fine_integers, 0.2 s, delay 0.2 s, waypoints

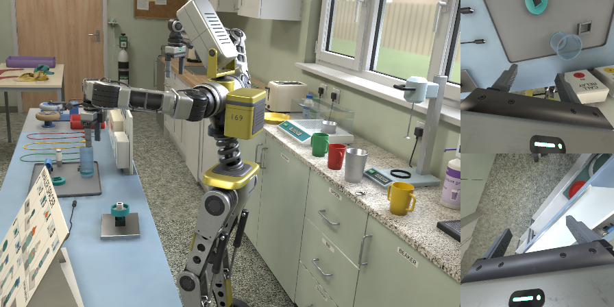R 364 -239 1250, 0 0 -100, 0 100 0, 110. L 455 241 1039, -1 1 -100, 25 -97 -1, 76. Base. Camera -654 1704 1595, 33 -89 -31, -93 -37 6
36375,-23909,125026,22,31398,-13,11000,45499,24064,103856,-31099,-3945,90,7633,0,0,0

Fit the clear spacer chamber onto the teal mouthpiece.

36440,-23895,124969,21,31406,3,11000,50052,21256,103362,-30783,-6391,-38,7633,-6,-3,6
